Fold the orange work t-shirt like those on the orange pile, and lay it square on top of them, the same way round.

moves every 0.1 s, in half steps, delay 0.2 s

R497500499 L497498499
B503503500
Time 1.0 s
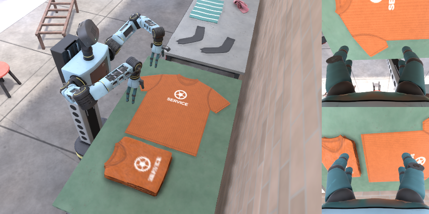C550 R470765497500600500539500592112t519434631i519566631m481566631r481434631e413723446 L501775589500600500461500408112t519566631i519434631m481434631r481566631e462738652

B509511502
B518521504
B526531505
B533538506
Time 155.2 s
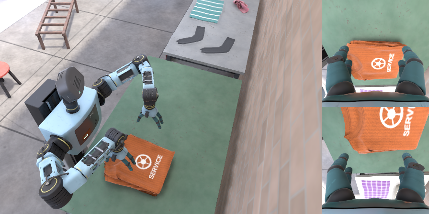C550 R455779394502600499594498465112t519434631i519566631m481566631r481434631e407727333 L491779458502600499594498466112t519566631i519434631m481434631r481566631e476738533

hold
L495498503
hold
hold
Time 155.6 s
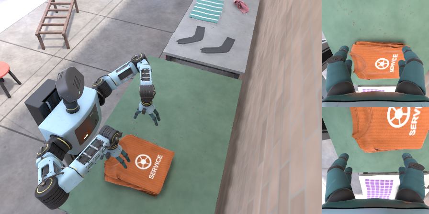C550 R450778395501600500594500465112t519434631i519566631m481566631r481434631e405727333 L488778461501600500594499466112t519566631i519434631m481434631r481566631e475738535

B499500500
B490501500
B475501500
B461502500
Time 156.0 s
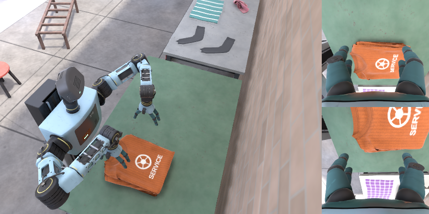C550 R450778395500600500594500465112t519434631i519566631m481566631r481434631e404727333 L488778461500600500594500466112t519566631i519434631m481434631r481566631e474738536

B455502499
B458502499
B469502500
hold
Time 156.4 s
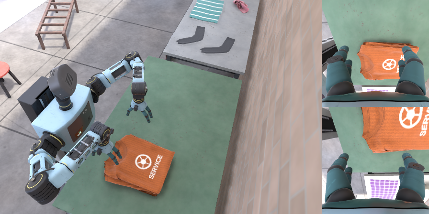C550 R433777402501600500594499465112t519434631i519566631m481566631r481434631e388727340 L471777468501600500594499465112t519566631i519434631m481434631r481566631e458738542

hold
hold
hold
hold
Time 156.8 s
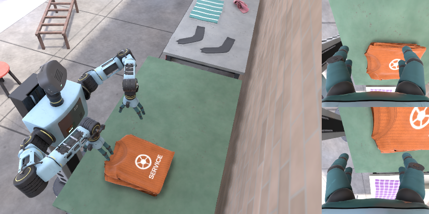C550 R430778404500600500594500465112t519434631i519566631m481566631r481434631e385727342 L468778470500600500594500465112t519566631i519434631m481434631r481566631e455738544

R487496505
hold
hold
hold
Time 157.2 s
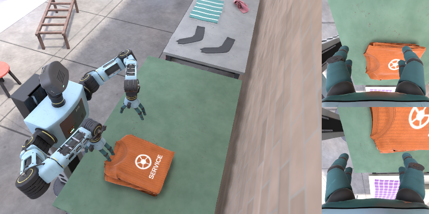C550 R429777404500600500594500465112t519434631i519566631m481566631r481434631e385727342 L467777470501600500594500465112t519566631i519434631m481434631r481566631e455738544

hold
hold
R497504490502500499500t500506500i500494500m500494500r500506500 L499504503498500501500t500494500i500506500m500506500r500494500
R499512475503500498500t500512500i500488500m500488500r500512500 L502512503497500502500t500488500i500512500m500512500r500488500
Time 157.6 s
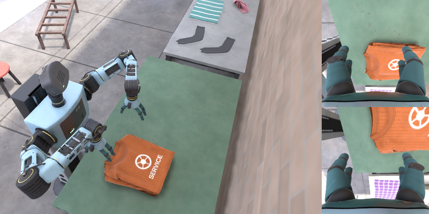C550 R430778404500600500594500465112t519434631i519566631m481566631r481434631e385727342 L468778470500600500594500465112t519566631i519434631m481434631r481566631e455738544

R504524456506500499500t500512500i500488500m500488500r500512500 L507524505494500501500t500488500i500511500
R504534440508500498500t500512500i500489500m500489500r500511500 L508534507492500502500t500489499i500511499m500510499r500490499
R505544425511500496500t500512500i500489500m500489500r500511500 L510544510489500504500t500489500i500511500m500510500r500490500
R505554414513500495500t500505500i500489500m500490500r500510500 L513554511486500504500t500488500i500511500m500511500r500489500
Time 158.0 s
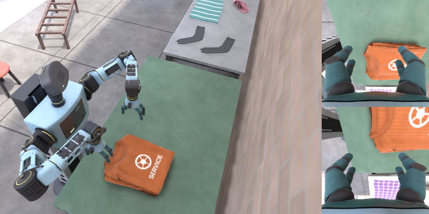C550 R430780400501600503594500465093t519446631i519555631m481555631r481445631e381731338 L469780471499600498594500465093t519554631i519445632m481445632r481555632e454740546

R509566404513500495500t500505500i500496500m500496500r500504500 L516564512484500505500t500494500i500510500m500511500r500489500
R512576401515500494500i500496500m500496500r500504500 L518576511484500505500t500495500i500504500m500504500r500496500
R515584410514500492500t500504500i500496500m500495500r500505500 L517582509482500506500t500498500i500504500m500504500r500496500
R517588425514500492500t500511499i500484499m500484499r500517499 L516586507482500506500t500497500i500504500m500504500r500497500
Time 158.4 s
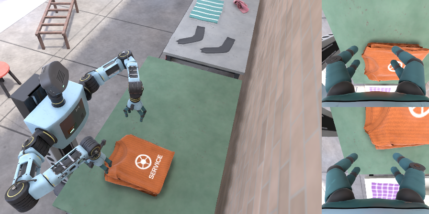C550 R432789386503599511594501465074t519455631i519545631m481546631r481454631e370742331 L471790472496599490594500465069t519542631i519457631m481457631r481543631e452746551

R518592448512500493500t500503500i500495500m500496500r500505500e473534493 L514588504484500505500t500491499i500513499m500513499r500487499
R522594466511500496500t500497500i500503500m500503500r500497500e488528495 L511592503486500504500t500497500i500504500m500503500r500496500e492524514
R523596480510500494500m500507500e503524498 L509594499486500504500t500503500i500498500m500498500r500501500
R522598487510500494500 L507592496488498503500
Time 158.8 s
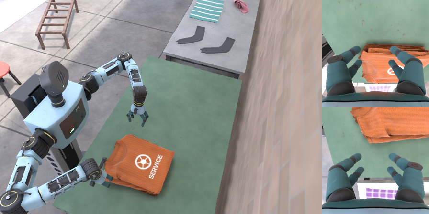C550 R435804374507598519594500465059t519462631i519537631m481537631r481464631e363749329 L474804472493598481594500465055t519536631i519465631m481464631r481536631e450753554

R521592492510500494500 L505588493489498502500t500503500i500496500
R518586494509500495500 L502580492490500503500
R512574497507500496500 L502570492492500502500
R509562499505502497500 L500558493494500501500
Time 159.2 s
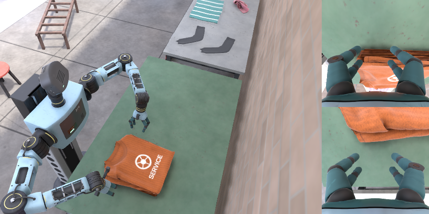C550 R439819372509596525594501466069t519457631i519543631m481543631r481458631e365754328 L475819471491596475594500465063t519540631i519461631m481460631r481539631e450756555

R506548503 L499546494
R504536502502500496500 L497534495497500499500
L498520497
R498510501
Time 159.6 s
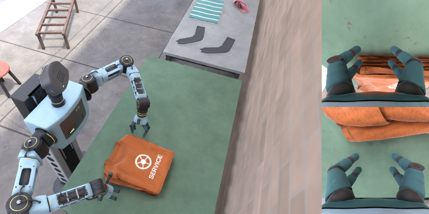C550 R441829372510595528594500465070t519457631i519543631m481543631r481458631e367756329 L476829470489595472594500465063t519540631i519460631m481460631r481540631e451759554

R498502501
hold
hold
hold
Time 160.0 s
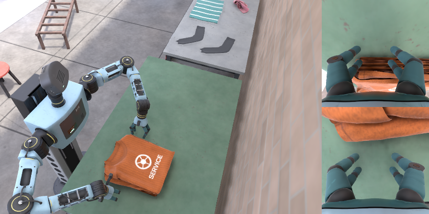C550 R441831372511595529594499466070t519457631i519543631m481543631r481458631e367757329 L475831470489595471594500465063t519540631i519460631m481460631r481540631e451759553

R499498503 L499496498
R501498506 L498496497
R502498508501500502500 L497494495
R504498511 L496492493498500501500
R503496512 L495490491
R504494514 L497490490
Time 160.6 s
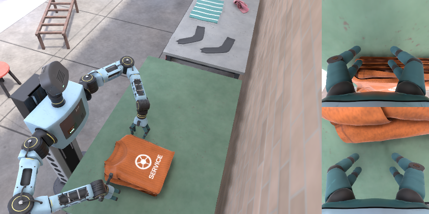C550 R442831373511595529594500466070t519457631i519543631m481543631r481458631e368757329 L475830469489595471594500465063t519540631i519460631m481460631r481540631e452759553

R504494514 L497490490
R504494514 L497492490
R504494514 L495492491
R504492514 L495492491
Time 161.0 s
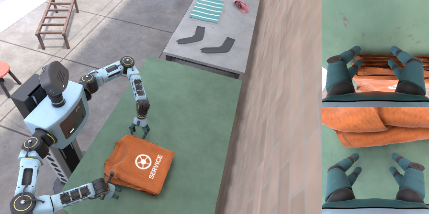C550 R442831375510595529594500465070t519457631i519543631m481543631r481458631e370757329 L475829467489595471594500465063t519540631i519460631m481460631r481540631e452759552

R504492514 L495492491
R503490512 L495494491
R503490512 L495494491
R503490512 L496494493
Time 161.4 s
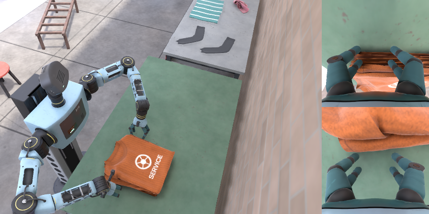C550 R443830377510595529594500466070t519457631i519543631m481543631r481458631e371756329 L475827466489595471594500465063t519540631i519460631m481460631r481540631e453758551

R503490512 L496494493
R503490512 L494494494
R503490512 L493494492
R503490512 L495496491
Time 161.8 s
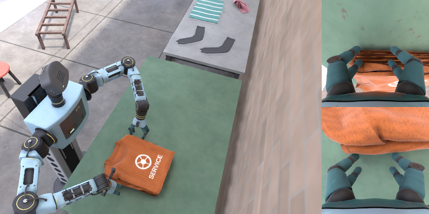C550 R444828379510595529594500465070t519457631i519543631m481543631r481458631e373756330 L474827465489595471594500465063t519540631i519460631m481460631r481540631e454758551

R503490512 L495496491
R503492512e511490503 L496496493
R503492512 L496496493
R502492511
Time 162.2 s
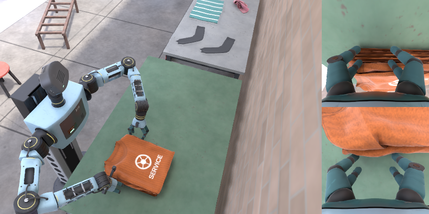C550 R445827381510595529594500466070t519457631i519543631m481543631r481458631e374755330 L473826463489595471594500465063t519540631i519460631m481460631r481539631e454758550

R501494509 L497498495
L496498498
hold
hold
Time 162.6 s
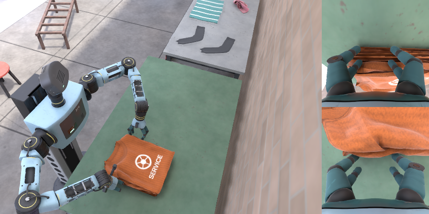C550 R445826383510595529594501466070t519457631i519543631m481543631r481458631e375754330 L473826462489595471594500465063t519540631i519460631m481460631r481539631e455758549

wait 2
R497500495t500488500i500512500m500512500r500488500 L500500504t500512500i500488500m500488500r500512500
R494500490t500477500i500523500m500523500r500476500 L501500509t500524500i500476500m500476500r500524500
R492500482 L503500512t500523500i500476499m500476499r500524499
R489502477i500513499r500487499 L503500517i500484499m500484499r500516499
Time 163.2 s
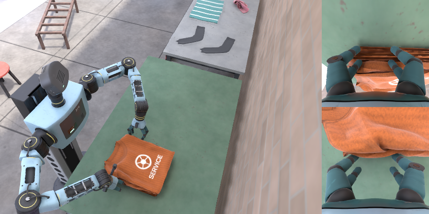C550 R445826382510595529594500466082t519450632i519549632m481549632r481452632e375754330 L473826462489595471594500465076t519547631i519455632m481454632r481545632e454758550

R486502471499502498500 L506500522m500493499
R486502469t500499500 L508500525
R488500472 L508498525r500501500
R491494477 L509494527502498499500
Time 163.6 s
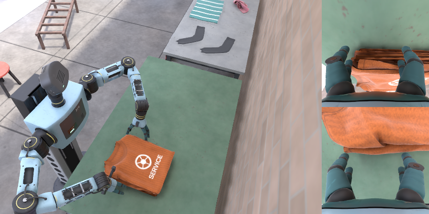C550 R444826379511595529594500465112t519434631i519566631m481566631r481434631e371755329 L474826465489595471594500465112t519566631i519434631m481434631r481565631e453758552

R495478487497500502500 L510478524505498497500
R497458495492500502500 L513458522509500495500
R498432501487500505500 L514434520513500495500
R499414503483500507500 L515416514516500495500e507470492
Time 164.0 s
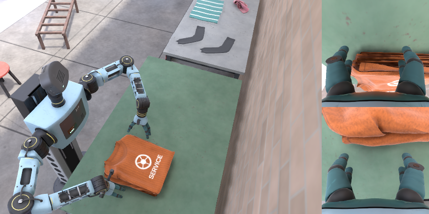C550 R443824375511595528594500465112t519434631i519566631m481566631r481434631e368754329 L476824469490595472594500466112t519566631i519434631m481434631r481566631e451758554

R501402502483500507500 L517406509518500494500e514462480
R502400503483500507500e523454512 L517402502518500494500e519458477
R504402507482500506500 L516404495518500494500
R508404514482500506500 L515406489518500494500
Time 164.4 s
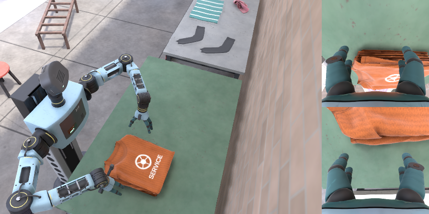C550 R443811375508598520594500465112t519434631i519566631m481566631r481434631e371749330 L479811472493598480594500466112t519566631i519434631m481434631r481566631e452752552

R512406525483500507500 L515406482518500494500
R518408536483500507500 L516408477515500494500
R520414542485500506500 L516414472515500494500
R521422544487500505500e554448538 L515422470513500495500e523456445
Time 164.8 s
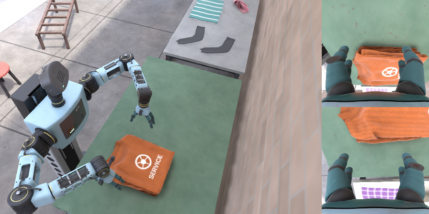C550 R444795377504599511594500465112t519434631i519566631m481566631r481434631e377741333 L482795470496599489594500466112t519566631i519434631m481434631r481566631e456746546

R519432540489500504500 L512432472511500496500e518458448
R516442535490500503500 L510442473510500497500
R514456529492500502500 L507454480507500496500
R510466522 L504466484505500497500
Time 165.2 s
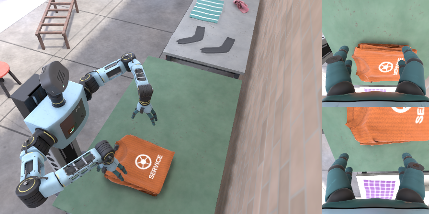C550 R448783384501600503594500465112t519434631i519566631m481566631r481434631e386733339 L485783466499600497594500466112t519566631i519434631m481434631r481566631e459739537

R505480513 L501478490
hold
R498496504
hold
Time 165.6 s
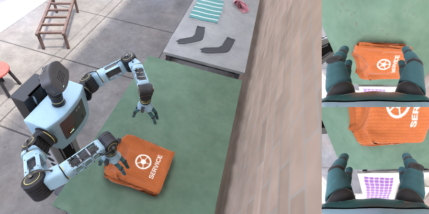C550 R450778387500600500594500465112t519434631i519566631m481566631r481434631e388731342 L486778463500600500594500466112t519566631i519434631m481434631r481566631e460737534

hold
hold
hold
hold
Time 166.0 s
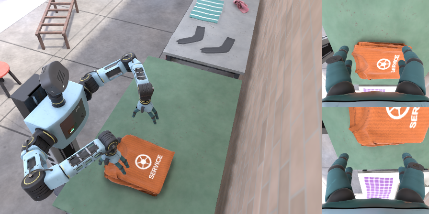C550 R450777387500600500594500465112t519434631i519566631m481566631r481434631e389731342 L486777463500600500594500466112t519566631i519434631m481434631r481566631e460737534

hold
hold
hold
hold
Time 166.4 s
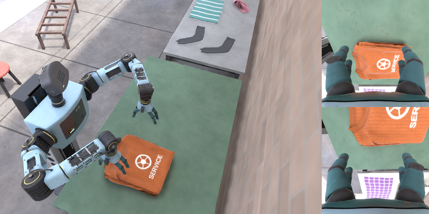C550 R450777387500600500594500465112t519434631i519566631m481566631r481434631e388731342 L486778463500600500594500466112t519566631i519434631m481434631r481566631e460737534

done
